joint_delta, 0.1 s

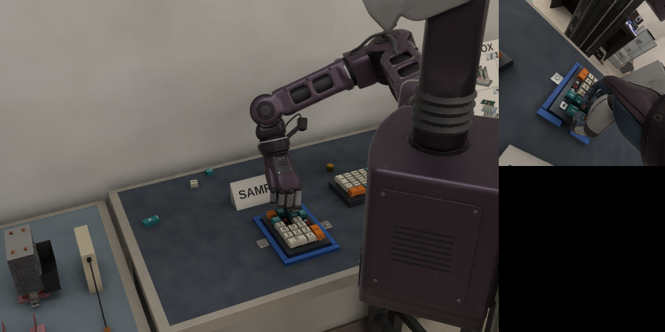R joints 92 73 -114 102 114 -77 -112, 352 -313 43, 10 -10 -99, -68 72 -14, 10, tips 15 23 91, 15 55 92, 6 37 62, -9 34 55, -18 33 50. Torso joints 652. Base. Camera 0 634 758, 36 -78 -52, -92 -39 -4

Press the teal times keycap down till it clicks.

R493498499496499507496501t500499500m500500500r500500500l500500499 B500500500
